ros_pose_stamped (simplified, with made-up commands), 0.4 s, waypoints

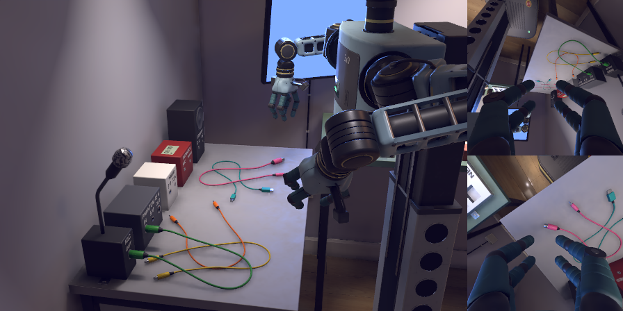R 193 -460 180, 0 0 -100, 69 72 0, 31, tips 19 -24 131, 19 23 131, -19 24 131, -19 -24 131. L 246 312 295, 11 -66 -74, 99 17 0, 31, tips 19 24 131, 19 -23 131, -19 -23 131, -19 24 131. Base. Camera 403 1077 717, -2 -91 -41, -100 3 -2
right_pose: {position: {x: 0.1929, y: -0.4597, z: 0.1797}, orientation: {x: -0.371, y: -0.929, z: -0.001, w: 0.001}}
right_gripper: {position: 0.0308}
right_thumb: {thumb_x: 0.0186, thumb_y: -0.0237, thumb_z: 0.1313}
right_index: {index_x: 0.0186, index_y: 0.0233, index_z: 0.1314}
right_middle: {middle_x: -0.0186, middle_y: 0.0236, middle_z: 0.1312}
right_ring: {ring_x: -0.0186, ring_y: -0.0236, ring_z: 0.1312}
left_pose: {position: {x: 0.2461, y: 0.3123, z: 0.2950}, orientation: {x: 0.604, y: 0.713, z: -0.230, w: 0.274}}
left_gripper: {position: 0.0308}
left_thumb: {thumb_x: 0.0186, thumb_y: 0.0235, thumb_z: 0.1308}
left_index: {index_x: 0.0186, index_y: -0.0234, index_z: 0.1308}
left_middle: {middle_x: -0.0186, middle_y: -0.0232, middle_z: 0.1307}
left_ring: {ring_x: -0.0186, ring_y: 0.0235, ring_z: 0.1310}
base: {forward: 0.0000, left: 0.0000, turn_left: 0.000}

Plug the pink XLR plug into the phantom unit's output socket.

right_pose: {position: {x: 0.1930, y: -0.4596, z: 0.1798}, orientation: {x: -0.371, y: -0.929, z: -0.001, w: 0.001}}
right_gripper: {position: 0.0312}
right_thumb: {thumb_x: 0.0186, thumb_y: -0.0235, thumb_z: 0.1312}
right_index: {index_x: 0.0186, index_y: 0.0237, index_z: 0.1314}
right_middle: {middle_x: -0.0186, middle_y: 0.0240, middle_z: 0.1314}
right_ring: {ring_x: -0.0186, ring_y: -0.0240, ring_z: 0.1314}
left_pose: {position: {x: 0.2462, y: 0.3124, z: 0.2950}, orientation: {x: 0.604, y: 0.713, z: -0.230, w: 0.274}}
left_gripper: {position: 0.0307}
left_thumb: {thumb_x: 0.0185, thumb_y: 0.0235, thumb_z: 0.1308}
left_index: {index_x: 0.0186, index_y: -0.0242, index_z: 0.1307}
left_middle: {middle_x: -0.0186, middle_y: -0.0240, middle_z: 0.1307}
left_ring: {ring_x: -0.0186, ring_y: 0.0243, ring_z: 0.1307}
base: {forward: -0.0081, left: -0.0002, turn_left: 0.131}
